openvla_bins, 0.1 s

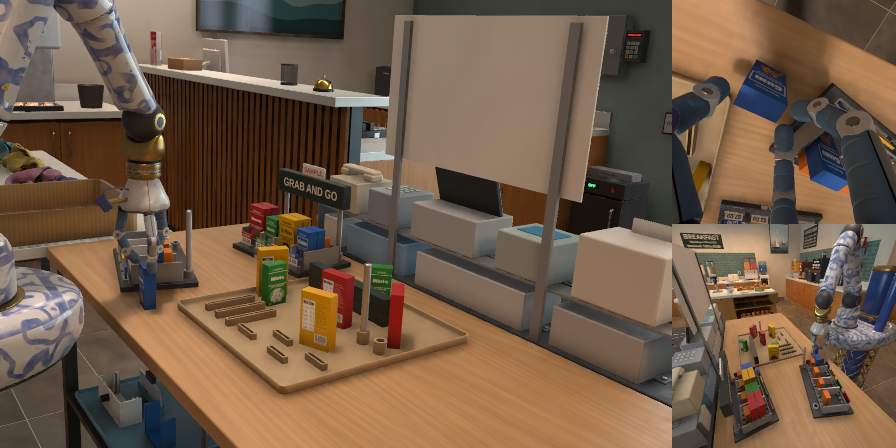R -354 60 1283, -7 97 25, -46 -25 85, 43, tips 0 -58 147, 14 8 147, -14 8 147. Base. Camera 491, 5 -97 -25

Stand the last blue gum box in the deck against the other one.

128 130 129 128 128 128 78 128 128 128 128 128 128 128 128 128 128 128 128
